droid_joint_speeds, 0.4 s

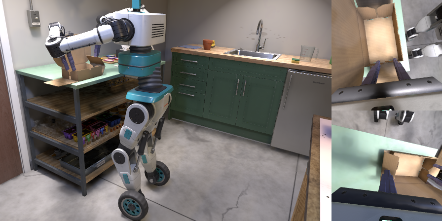R joints 114 42 -117 107 -77 63 -114, 473 -152 968, 13 16 -98, 9 98 18, 0. L joints 69 28 -62 86 -97 97 -44, 491 93 928, -9 -25 -96, -99 12 7, 49. Torso joints 376. Base. Camera -658 1364 1307, 33 -87 -37, -93 -37 5

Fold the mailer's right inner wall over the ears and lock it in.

[-0.01, -0.63, -0.10, -0.27, -0.02, 0.23, 0.33, 0.87, 0.00, 0.00, 0.00, 0.00, 0.00, 0.00, 0.00, 0.61, 0.001, 0.000, 0.000, 0.000]
